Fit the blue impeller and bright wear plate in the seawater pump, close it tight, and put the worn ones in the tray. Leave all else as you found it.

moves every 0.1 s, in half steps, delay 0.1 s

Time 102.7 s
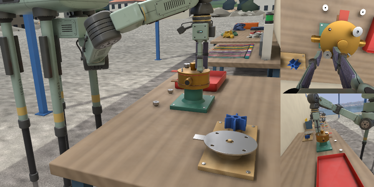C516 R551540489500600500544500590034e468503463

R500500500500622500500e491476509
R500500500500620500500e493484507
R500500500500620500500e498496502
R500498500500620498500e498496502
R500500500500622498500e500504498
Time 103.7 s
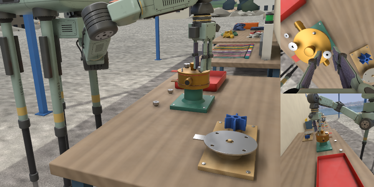C516 R551540489500600500545500411034e466497465

R500500500500622500500e500500500
R500500500500620500500e500504498
R500500500500620500500e498494502
R500502500500622500500e500500500
R500500500500622500500e498496502
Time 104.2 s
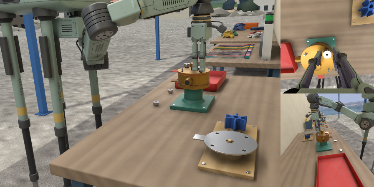C516 R551540489500600500441500420034e466497465

R500500500500622500500e500504498
R500500500500620500500e502504498
R500500500500622500500e500502500
R500500500500620500500e495488505
R500500500500612500500e498496502
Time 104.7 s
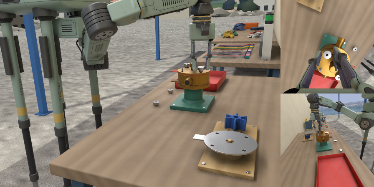C516 R551540489500600500402500519034e466498465

R500500500500574500500
hold
R500500500500504500500
hold
hold
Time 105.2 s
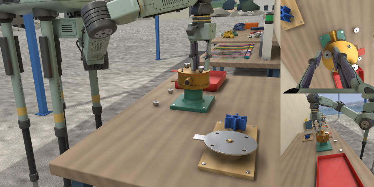C516 R551540489500600500426500567034e466497465

R500500500500488500486
R500500500500470500500
R500500500500434500500e512528490
R500500500500400500500
R500500502500384500500
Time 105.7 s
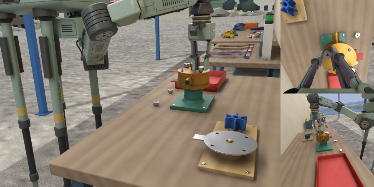C516 R551540489500600500411500546024e467499464

R500498502500380500500
R498498502500376500500e509516495
R498498502500378500500
R498498502500376500500e500498500
R498498500500378502500e500500500
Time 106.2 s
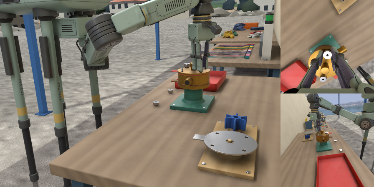C516 R552540489501600500418500443024e470507462

R498498500500380500500e498492502
R498496500500376500500e500500500
R498496500500378500500e500500500
R498496500500378500500e500500500
R498496498498380500500e500496502
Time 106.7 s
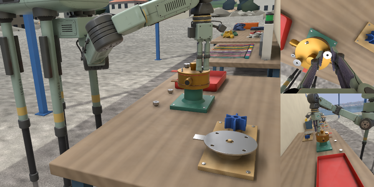C516 R552540489500600500516500401024e470506462

R498496498498376500500e500496502
R498496498500378500500e500496502
R498496498500376500500e500494502
R500494498498378500500e500494502
R500494498498376500500e500494502
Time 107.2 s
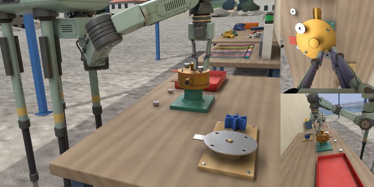C516 R551540489500600501595500470024e469506462

R500494498498380500500
R500494498500378498500e500500500
R500494498500376500500e500498500
R500498500500378500500e498492502
R502500500500378500500
